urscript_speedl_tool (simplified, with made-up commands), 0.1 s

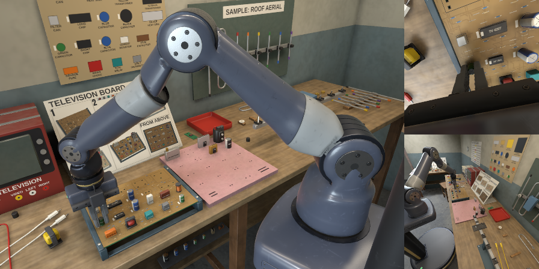R -282 525 537, 0 100 0, 82 0 57, 12. Base. Camera 564, -2 47 88, 100 4 0

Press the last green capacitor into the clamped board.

speedl(in_tool([0.001, -0.001, -0.009, 0.00, 0.00, 0.00]), a=5)
rq_move(254)
set_base([0.000, 0.000, 0.00])
